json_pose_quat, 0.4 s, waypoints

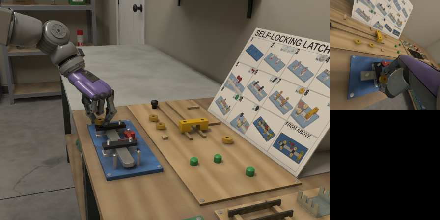R 257 551 48, -1 1 -100, 91 42 -1, 18, tips 15 31 122, 24 63 123, 7 65 122, -8 29 64, -17 31 56. Base. Camera 920 86 376, -64 68 -35, 72 69 3
{"arm": {"position": [0.257, 0.551, 0.048], "rotation": [0.007, -0.540, -0.842, 0.001], "gripper": 0.018, "thumb": [0.015, 0.031, 0.122], "index": [0.024, 0.063, 0.123], "middle": [0.007, 0.065, 0.122], "ring": [-0.008, 0.029, 0.064], "little": [-0.017, 0.031, 0.056]}, "base": [0.000, 0.000, 0.000]}

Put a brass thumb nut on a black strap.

{"arm": {"position": [0.258, 0.551, 0.048], "rotation": [0.000, -0.853, -0.522, 0.003], "gripper": 0.004, "thumb": [0.015, 0.043, 0.118], "index": [0.022, 0.057, 0.121], "middle": [0.006, 0.057, 0.119], "ring": [-0.008, 0.029, 0.063], "little": [-0.016, 0.031, 0.057]}}
